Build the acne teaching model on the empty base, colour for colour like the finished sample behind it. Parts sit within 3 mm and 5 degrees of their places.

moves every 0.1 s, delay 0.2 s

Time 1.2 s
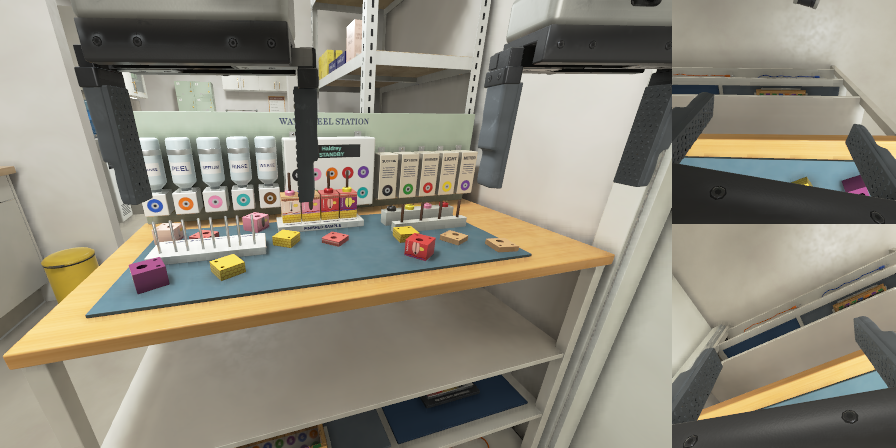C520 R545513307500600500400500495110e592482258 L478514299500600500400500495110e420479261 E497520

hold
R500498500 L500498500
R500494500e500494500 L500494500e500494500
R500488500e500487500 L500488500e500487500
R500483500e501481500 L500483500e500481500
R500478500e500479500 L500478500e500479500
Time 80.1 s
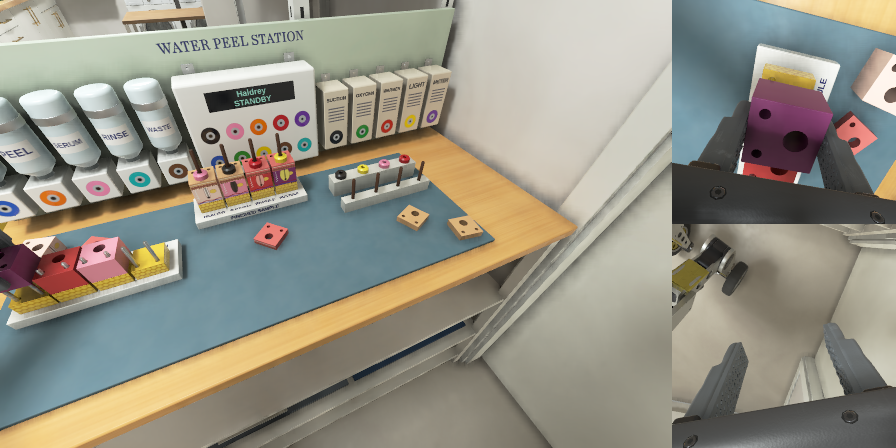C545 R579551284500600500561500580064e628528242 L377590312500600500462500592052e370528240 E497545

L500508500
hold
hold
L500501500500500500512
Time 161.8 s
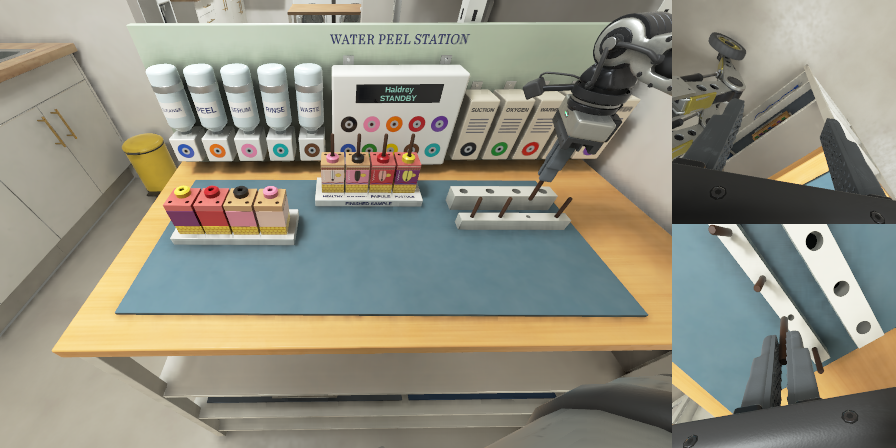C545 R592574358500600501538500592007e613530291 L387551232500600500437500578064e387529168 E480545

R429498505
R429499504
R429498505
R429497505
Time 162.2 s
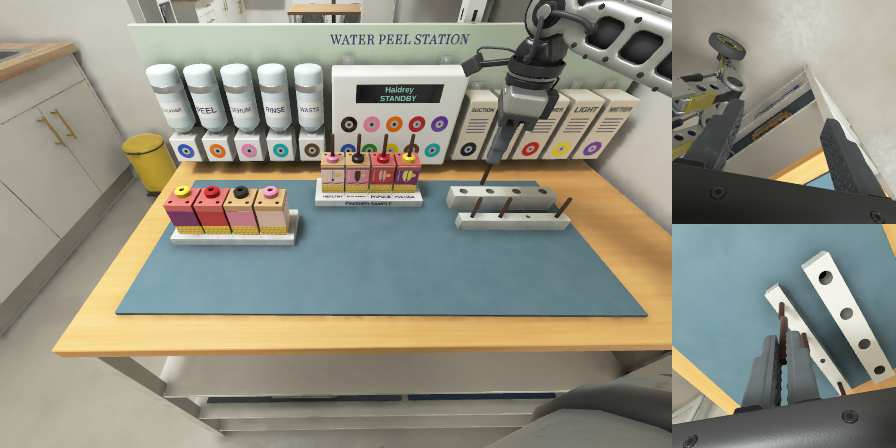C545 R563569360500600500538500592007e602528304 L387551232500600500437500578064e387529167 E480545

R429495505
R429494505500500500500
R429494505e447491524
R429494505
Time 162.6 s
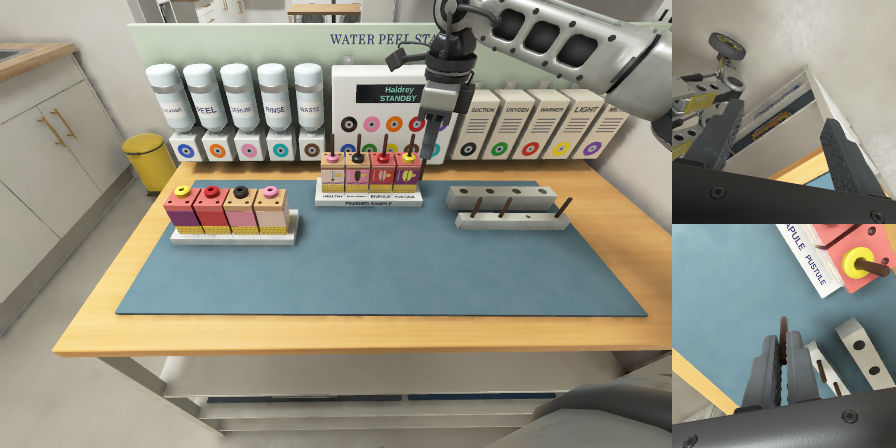C545 R533568362500600500538500592007e583527317 L387551232500600500437500578064e387529167 E480545

R430494504
R430495504
R432496505
R436497504
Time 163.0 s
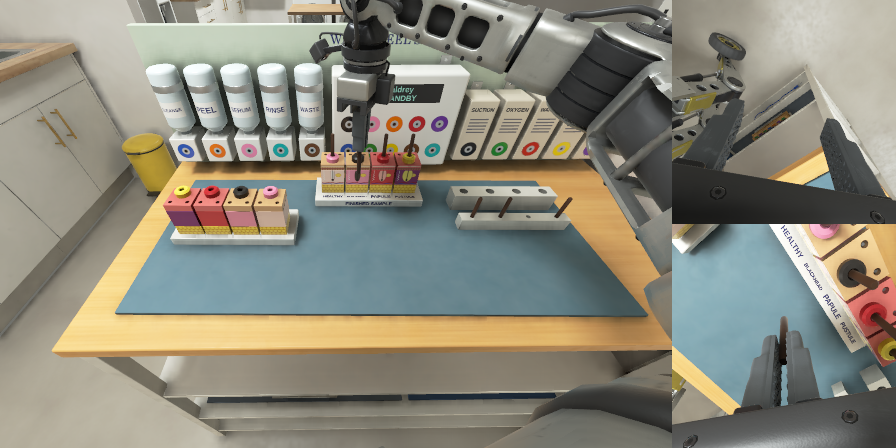C545 R503565364501600499539500592007e557523324 L387551232500600500437500578064e387529167 E480545

R452498503
R469499502
R487499502
R496500501
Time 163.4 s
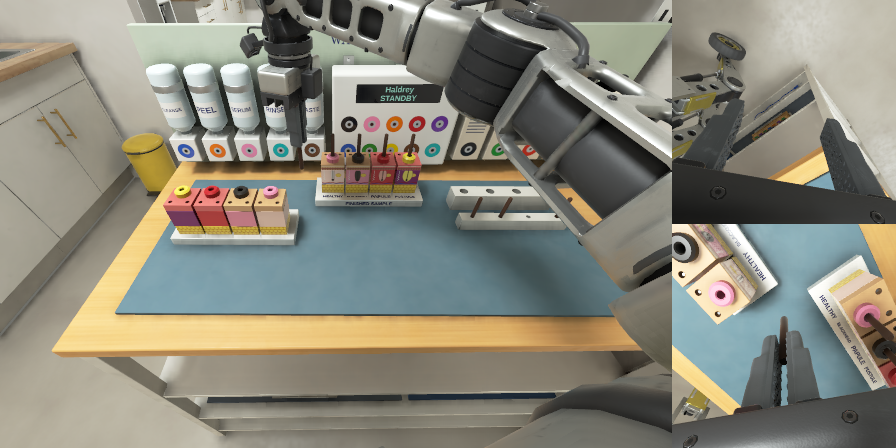C545 R480564366501600500539500592007e535521323 L387551232500600500437500578064e387529168 E480545

hold
hold
B500500505
B500500518
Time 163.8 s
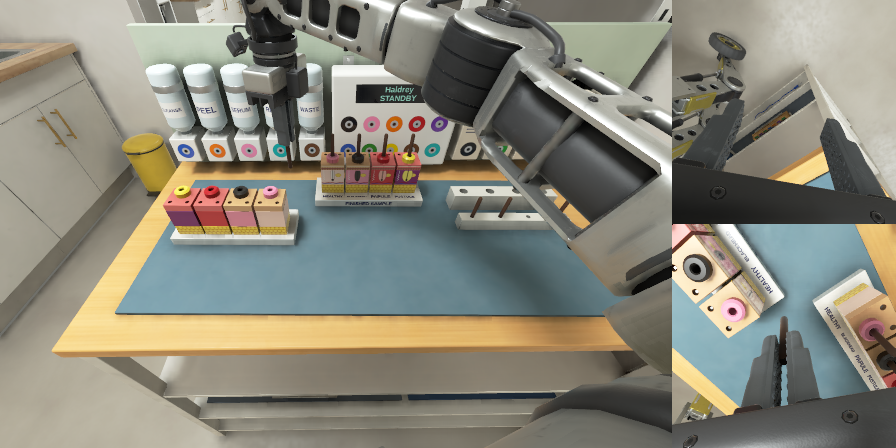C545 R477564366500600500538500592007e533521322 L387551232500600500437500578064e387529167 E480545

B500500537
R498500499 L499500499 B500500553
L499500498 B500500561
B500500561
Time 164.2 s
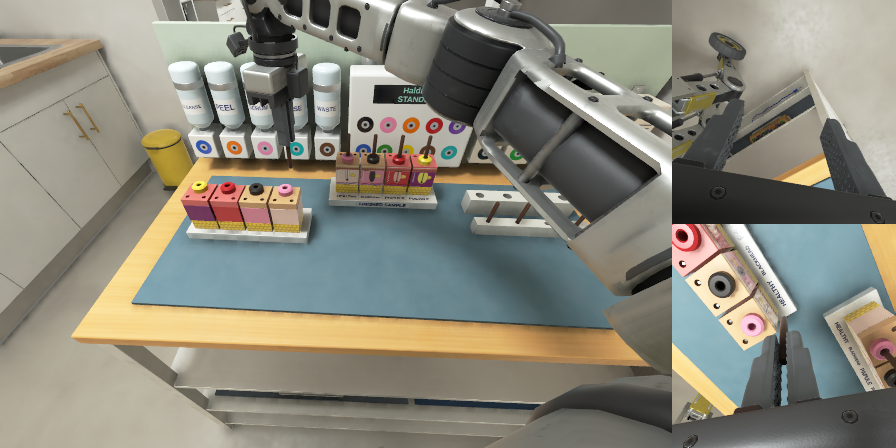C545 R477564366500600500538500592007e533521322 L387551232500600500437500578064e387529167 E480545

B500500553
B500500539
L501500501 B500500520
R501500501
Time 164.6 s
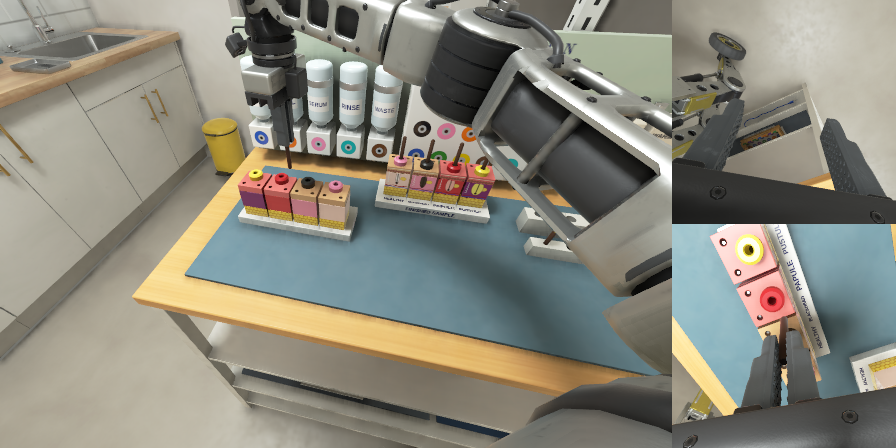C545 R477564366500600500538500592007e533521322 L387551232500600500437500578064e387529167 E480545

R502500501 L501500502
hold
hold
hold
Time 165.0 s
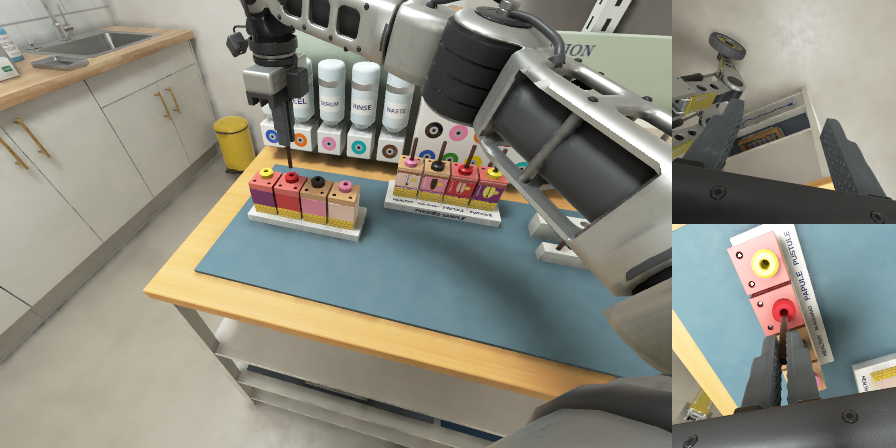C545 R477564366500600500538500592007e533521322 L387551232500600500437500578064e387529167 E480545

R500505500
R499511500
R500512500
R500510500
R500511500
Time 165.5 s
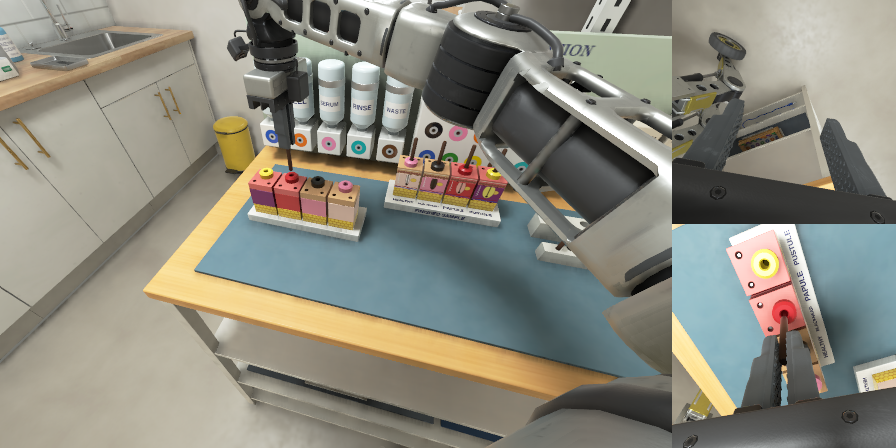C545 R477567366500600500538500592007e533523323 L387551232500600500437500578064e387529167 E480545

R500515500
R500516500
R500515500
R500509500
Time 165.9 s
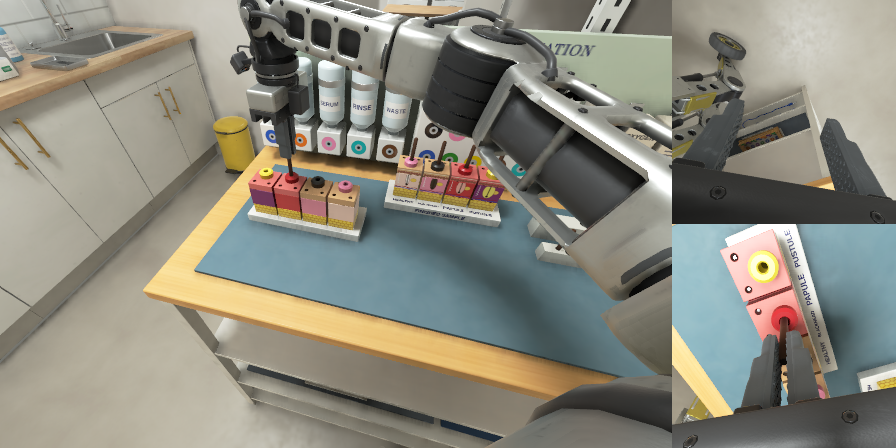C545 R477571366500600500538500592007e534525323 L387551232500600500437500578064e387529167 E480545

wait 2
R500500500
hold
R500500500500500500517
hold
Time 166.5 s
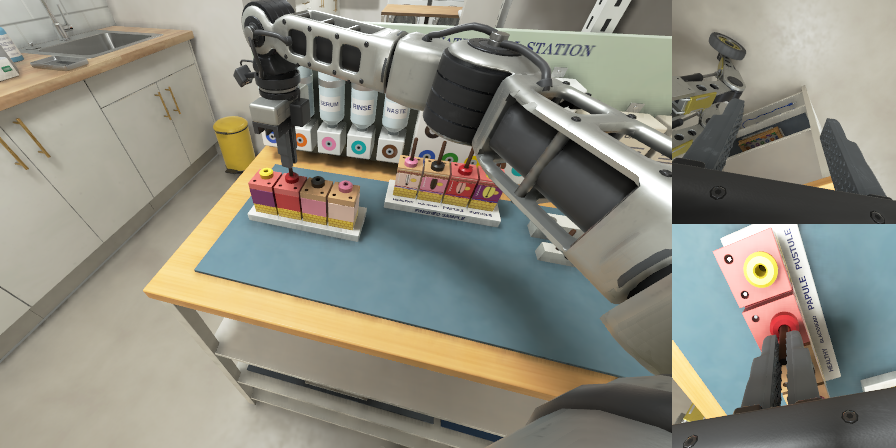C545 R477575366500600500538500592007e535527323 L387551232500600500437500578064e387529167 E480545

R500493500
R500482500
R502473499
R509471498
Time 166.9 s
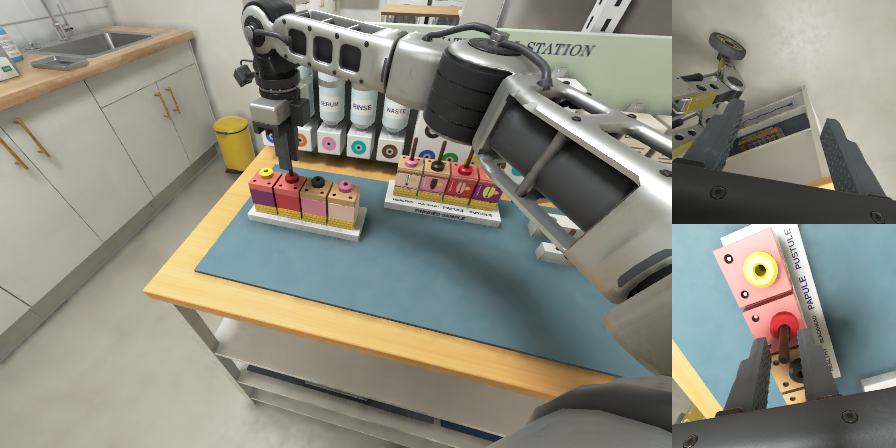C545 R477573366500600500538500592024e534525323 L387551232500600500437500578064e387529167 E480545

R524476497
R543488495
R558498493
R567501491
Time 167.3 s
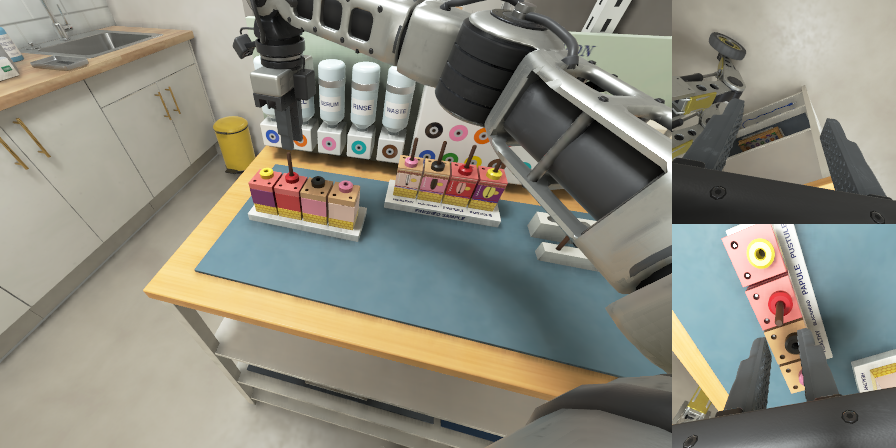C545 R484563365500600500538500592024e545521324 L387551232500600500437500578064e387529167 E480545

R570501490
R570500490
R570500490
R571500490
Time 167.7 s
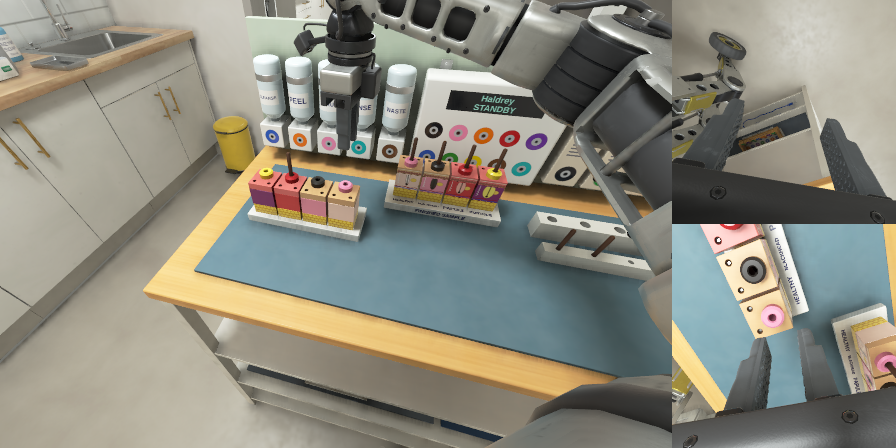C545 R512563361500600501538499592024e574524321 L387551232500600500437500578064e387529167 E480545

R571502490
R570505490
R569514491
R567525491
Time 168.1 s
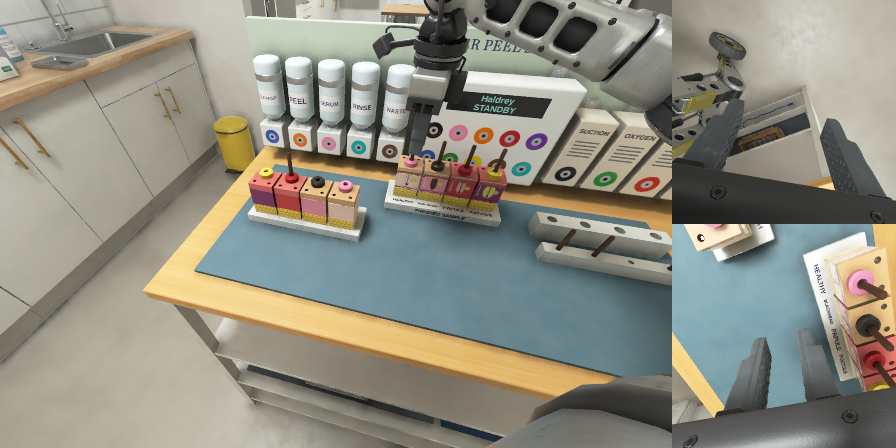C545 R542563357500600501538500592024e597526309 L387551232500600500437500578064e387529167 E480545

R565534491
R562538491
R552535493
R537526495
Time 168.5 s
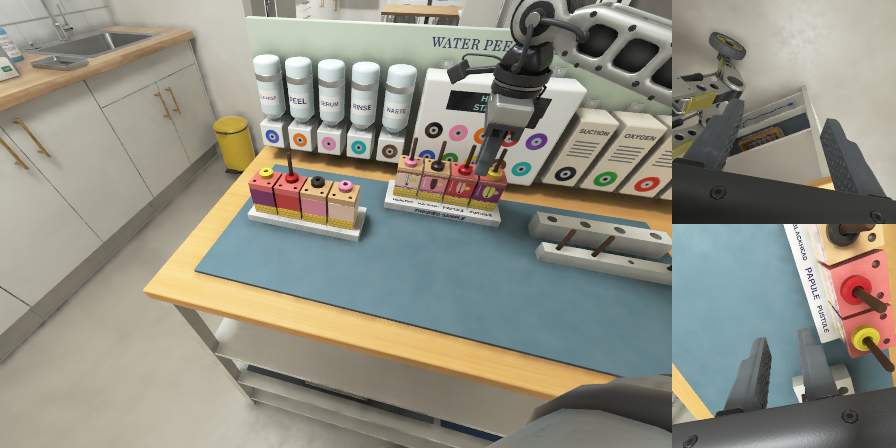C545 R570574353500600500538500592024e612531292 L387551232500600500437500578064e387529167 E480545

R521515497
R509506499
hold
hold
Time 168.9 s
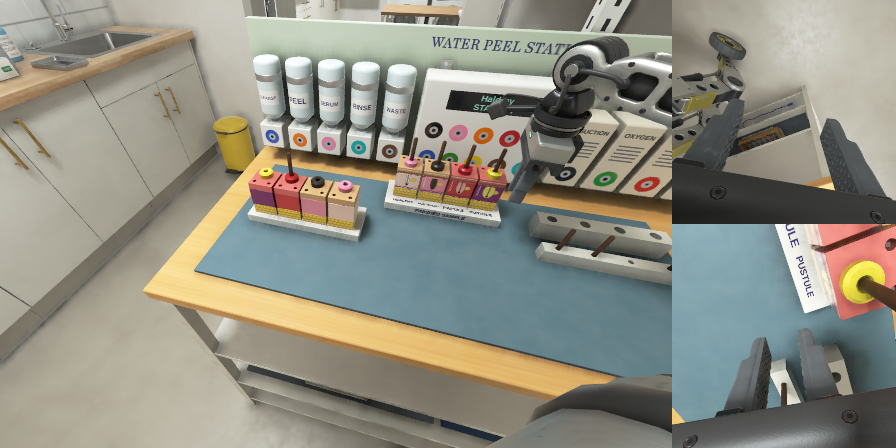C545 R583584351500600500538500592024e616531286 L387551232500600500437500578064e387529167 E480545

hold
B500500495
B500500481
L500500501 B500500463
R501500500 B500500450
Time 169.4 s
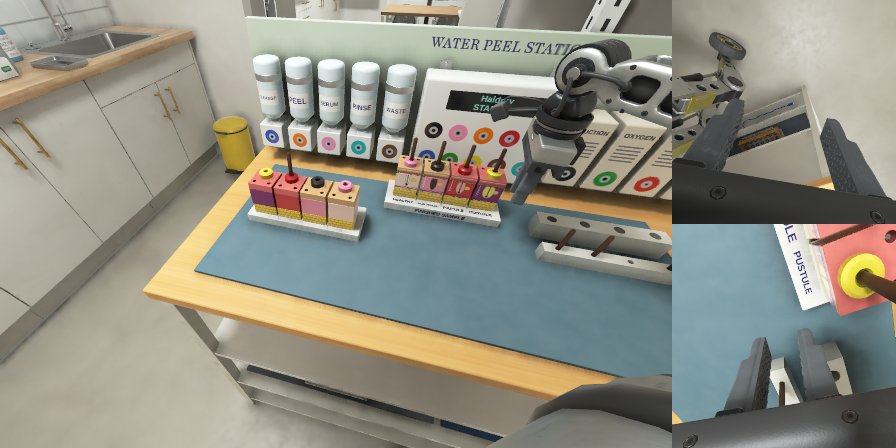C545 R584584351500600500538500592024e616532285 L387551232500600500437500578064e386529169 E480545

R502500499 B500500449
B500500458
R499500500 B500500476
hold
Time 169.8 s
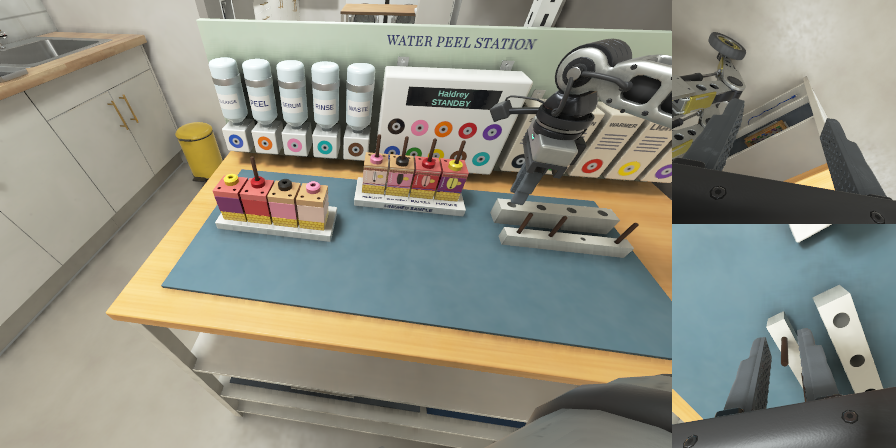C545 R584584351500600500538500592024e617531284 L387551232500600500437500578064e386529169 E480545

R498500501 L500500499
L500500499
hold
hold
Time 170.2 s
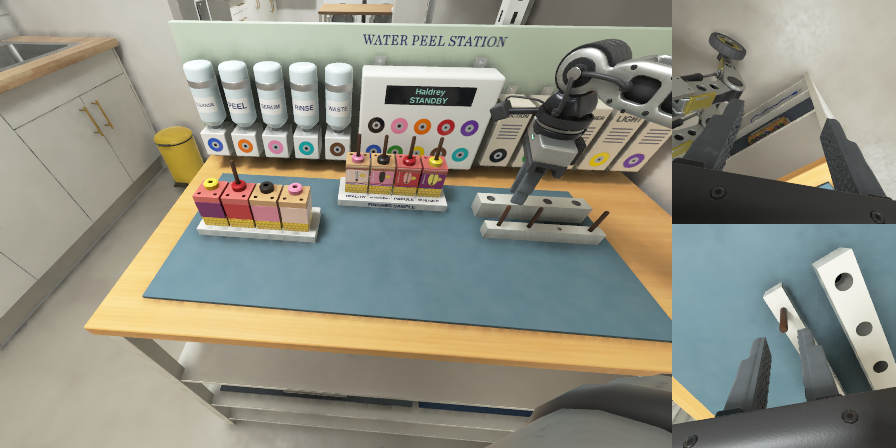C545 R584584351500600500538500592024e616532286 L387551232500600500437500578064e387529167 E480545

R500508500
R500516500
R500522500
R500523500
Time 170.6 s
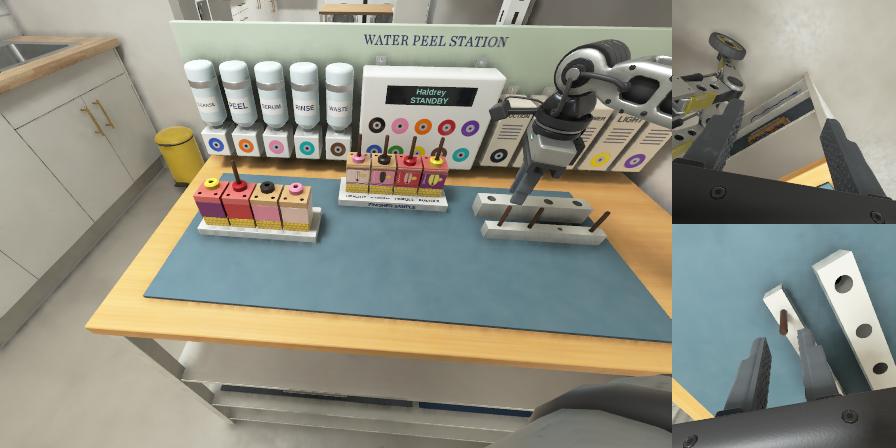C545 R584586351500600500538500592024e616532286 L387551232500600500437500578064e387529168 E480545

R500519500
R500513500
R500507500
R500502500500500500476
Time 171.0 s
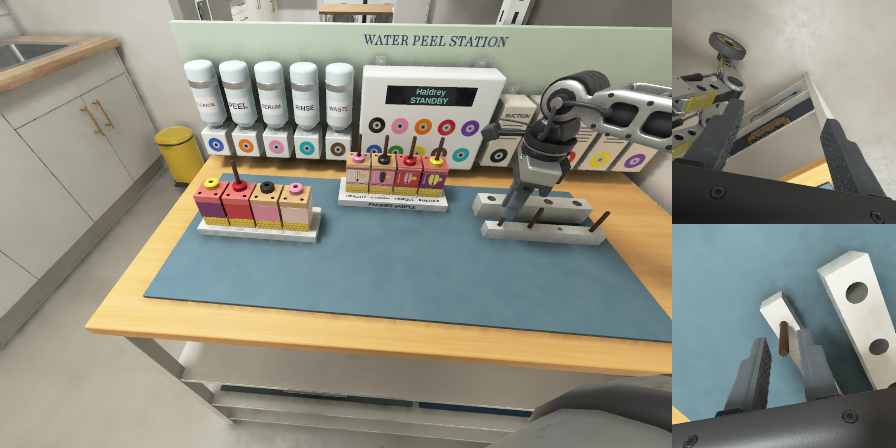C545 R584594351500600500538500592024e616533287 L387551232500600500437500578064e387529167 E480545

R500500500
hold
hold
R500498500
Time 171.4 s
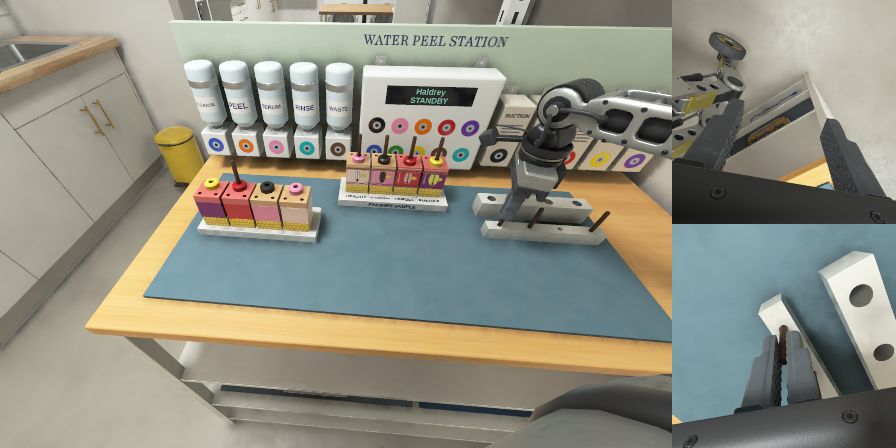C545 R584596351500600500538500592007e615533287 L387551232500600500437500578064e387529167 E480545

R500488500
R499476500
R492461501
R482449502
R466446502
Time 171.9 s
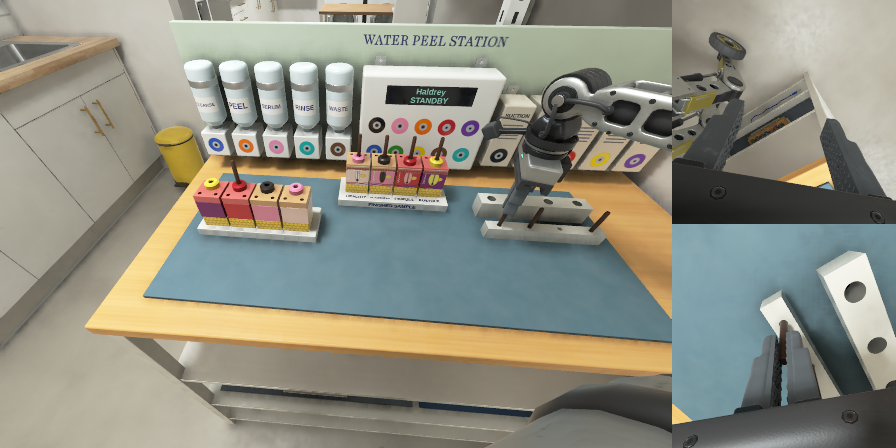C545 R584589351500600500539500592007e615532287 L387551232500600500437500578064e387529167 E480545

R452450502
R440460503e472491536
R434471504e467490538
R431485504e462491537
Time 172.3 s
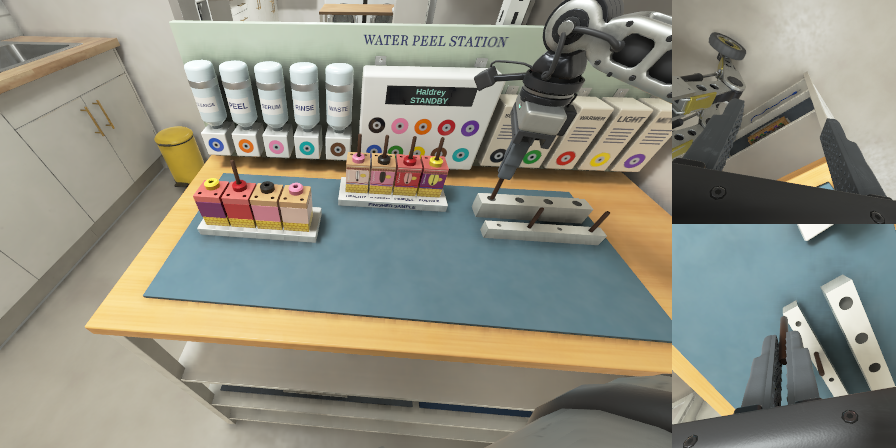C545 R567567352500600500538500592007e608529298 L387551232500600500437500578064e387529167 E480545

R430496504
R430500505
R429500504
R429501504
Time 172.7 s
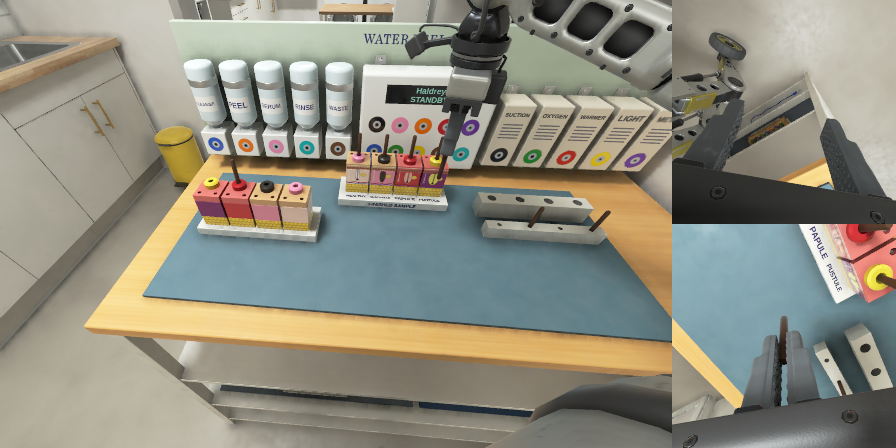C545 R538561354501600500538500592007e590526313 L387550232500600500437500578064e386529168 E480545

R429501504
R430500504
R430499504
R429500504
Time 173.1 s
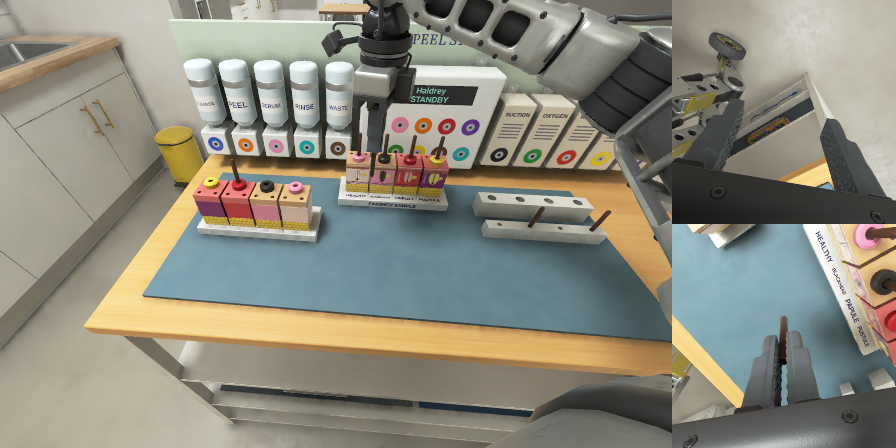C545 R508561356501600499538500592007e566524323 L387550232500600500437500578064e386529168 E480545

R430501504
R438502504
R448503504
R466508503
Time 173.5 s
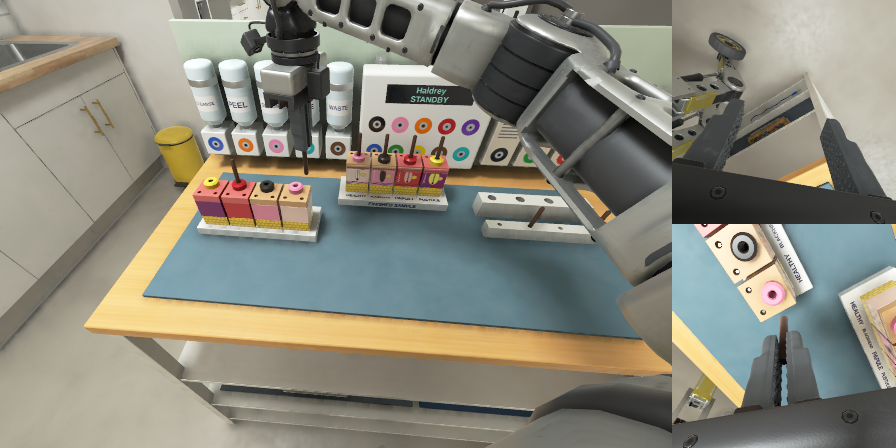C545 R479561357501600499539500592006e537522323 L387550232500600500437500578064e386529168 E480545

R483511502
R496509502
R500503501
hold
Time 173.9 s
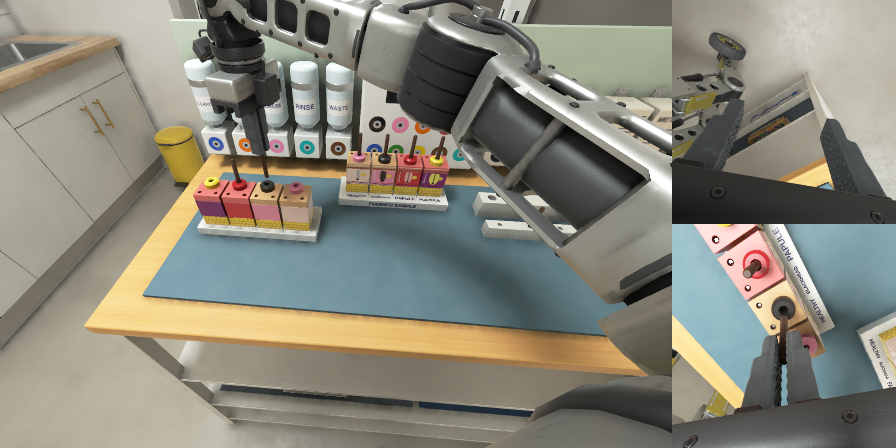C545 R466564358501600500539500592006e526522321 L387551232500600500437500578064e387529168 E480545

hold
R500499500
R499499501
R499497501
R499496501
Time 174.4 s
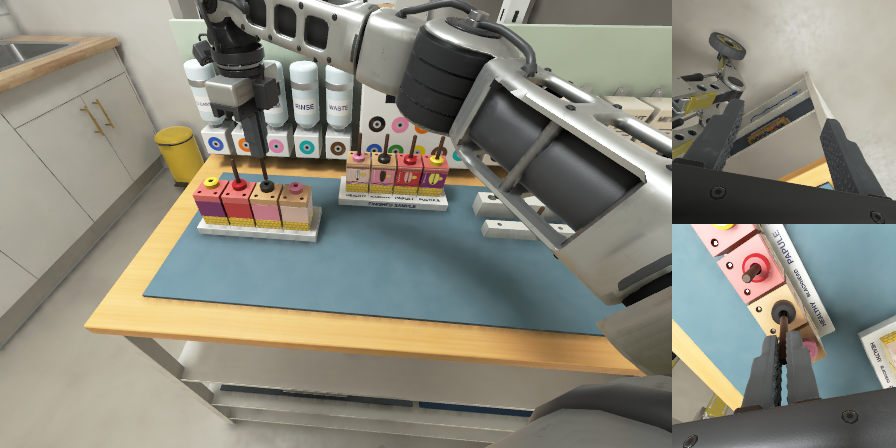C545 R466565358500600500538500592006e526523320 L387550232500600500437500578064e386529168 E480545

R499498500
R499503500
R500506500
R500508500
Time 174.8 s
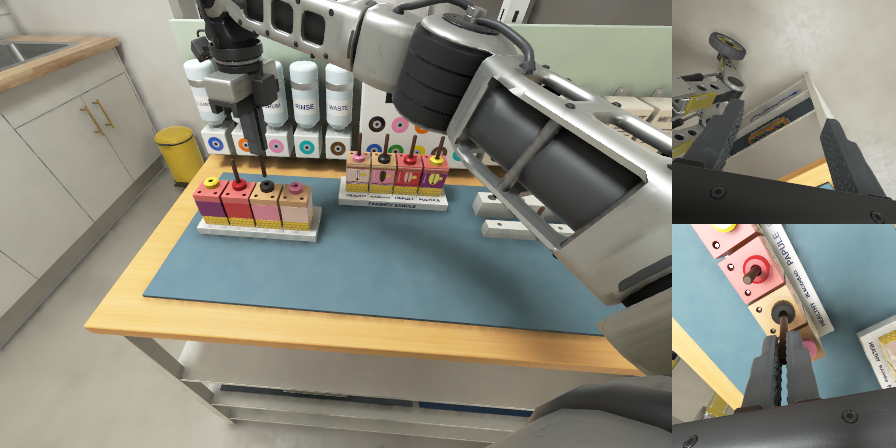C545 R466564359500600500538500592006e525522320 L387550232500600500437500578064e386529168 E480545

R500512500
R500516500
R500516500
R501514500
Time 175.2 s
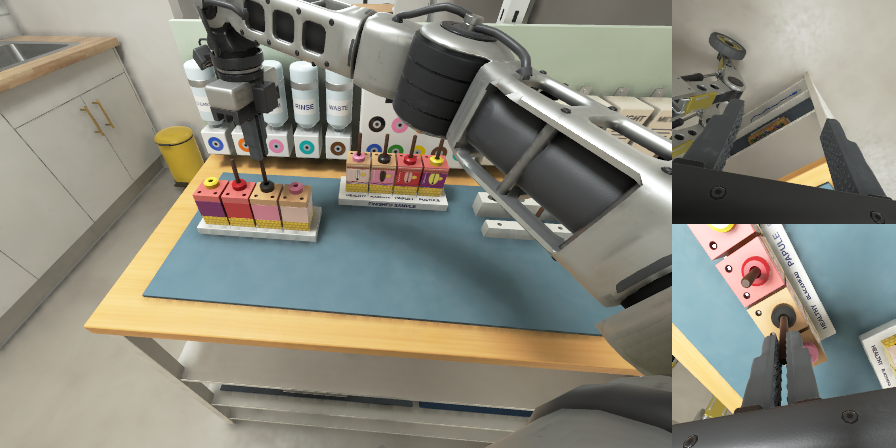C545 R466567359500600500538500592006e526524321 L387550232500600500437500578064e386529168 E480545

R500509500
hold
R500500500
hold
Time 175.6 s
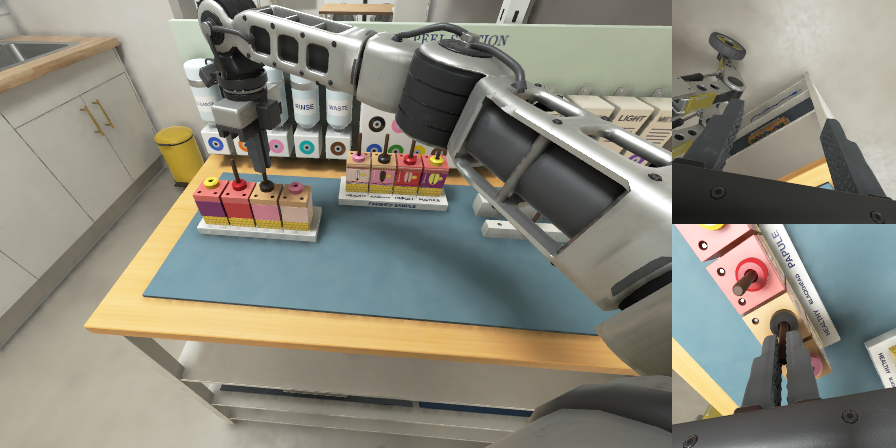C545 R466573359500600500538500592006e527527321 L387550232500600500437500578064e386529168 E480545

R500500500500500501517
hold
R500498500500500500500
R500489500
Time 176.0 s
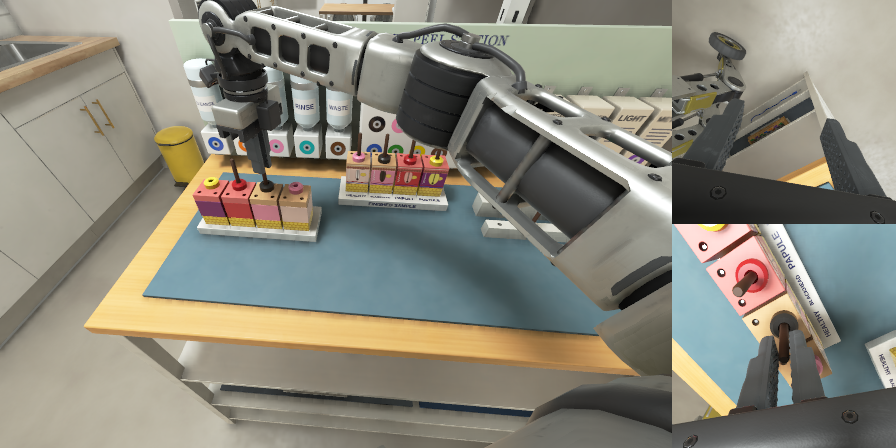C545 R466573359499600500538500592023e527527321 L387550232500600500437500578064e386529168 E480545

R501479500
R508474499
R519476498
R537485498
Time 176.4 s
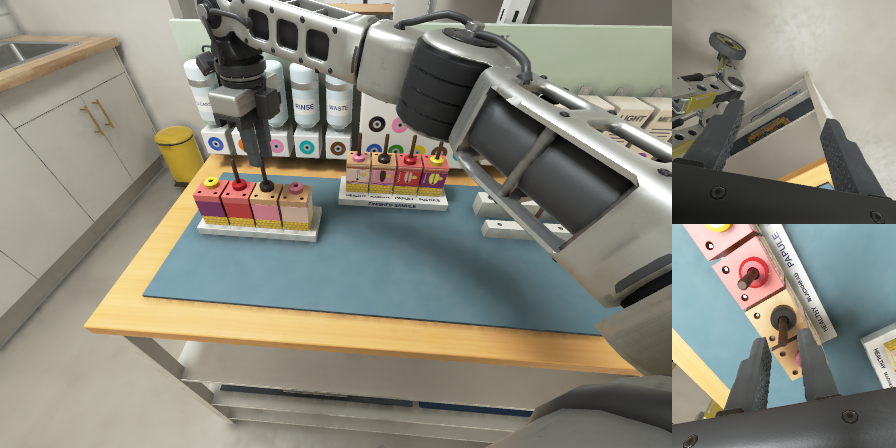C545 R467566358500600500538500592023e528523321 L387551232500600500437500578064e387529168 E480545

R553495497
R564500496
R568501495
R569501495
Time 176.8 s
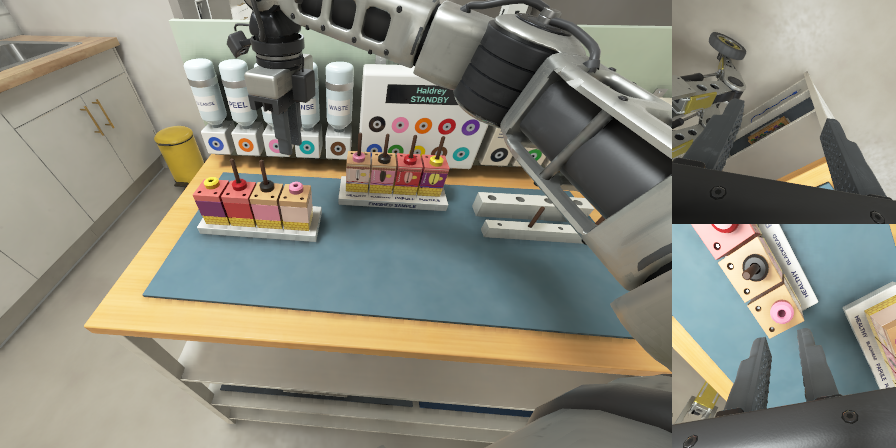C545 R487562357499600501538500592023e550523325 L387550232500600500437500578064e386529168 E480545

R569501495
R569500495
R569500495
R568501495
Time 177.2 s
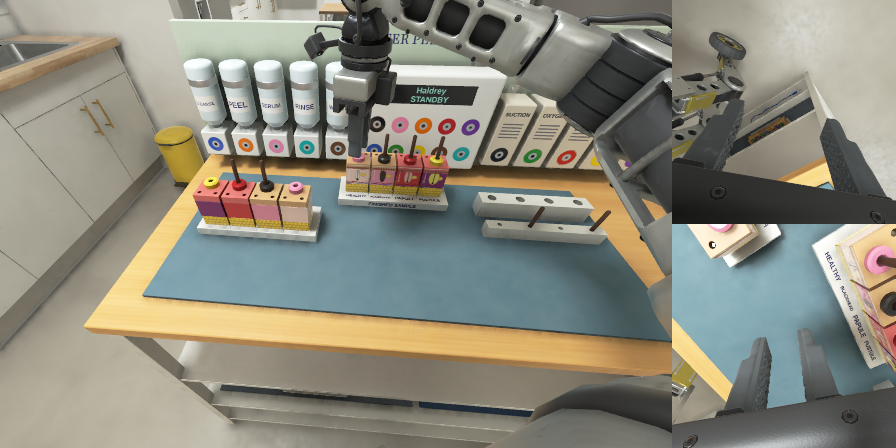C545 R516562355499600501538500592023e577526320 L387550232500600500437500578064e386529168 E480545

R568501495
R568500496e545501468
R568500496e540498466
R568500495
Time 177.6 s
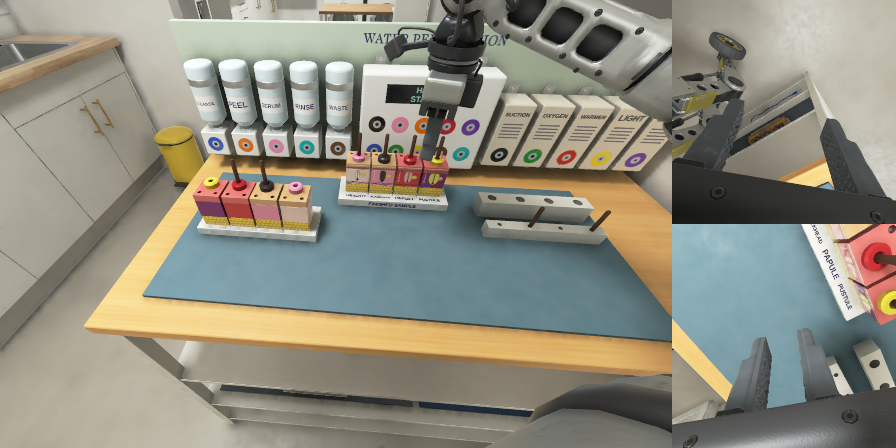C545 R541562353499600500538500592023e593528311 L387551232500600500437500578064e386529168 E480545

R568500495
R568500495
R568501495
R568506496
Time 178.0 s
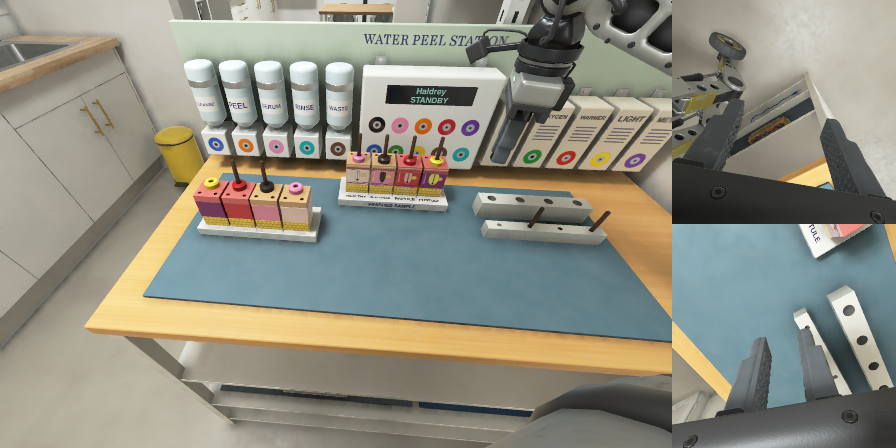C545 R574563351499600500538500592023e612529292 L387551232500600500437500578064e387529168 E480545

R567514496
R565525496
R563534496
R560538496
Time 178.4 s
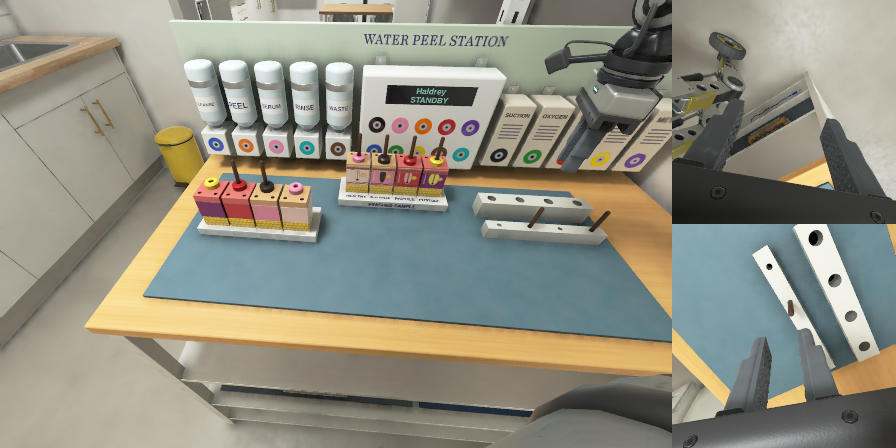C545 R599567349499600500538500592023e617530283 L387551232500600500437500578064e387529168 E480545

R556537496
R543529497
R527519498
R513510499
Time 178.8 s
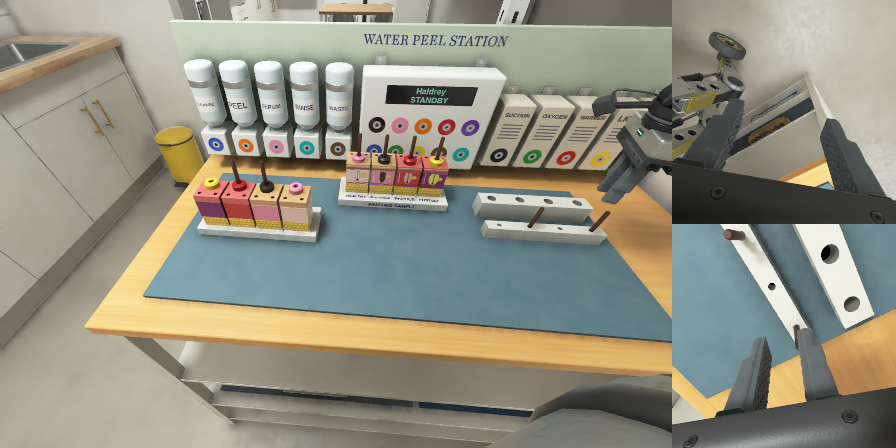C545 R625583347499600500538500592023e621530275 L387551232500600500437500578064e386529168 E480545

R504503500
hold
hold
hold
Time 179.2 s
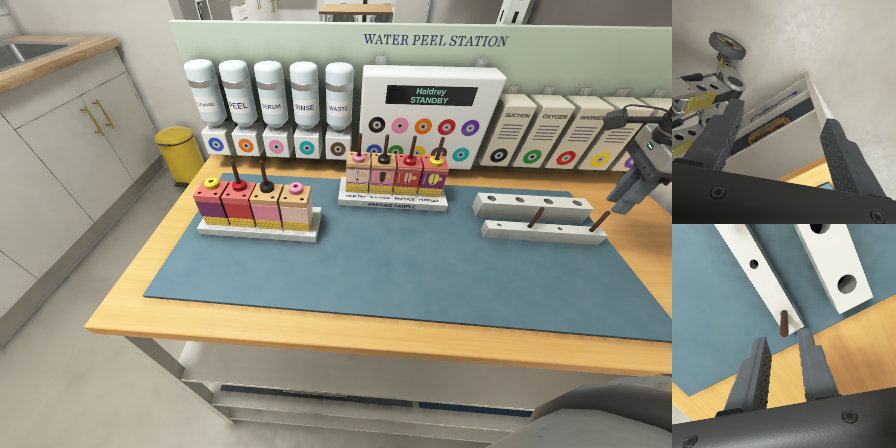C545 R629586347500600500538500592023e621530275 L387551232500600500437500578064e387529168 E480545

hold
R499500501
hold
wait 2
R499511500
